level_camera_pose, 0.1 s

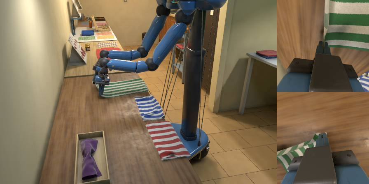R -364 683 1715, -42 91 -9, -21 0 98, 2. L -283 696 1492, -20 98 -4, 96 21 21, 6. Base. Camera 1540, -1 42 91, 100 2 0
R409671679458591491479500598002 L429674623480598496596521521006 B500500500

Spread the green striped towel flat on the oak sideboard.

R409671679458590491479500598002 L429674623479598496595521521000
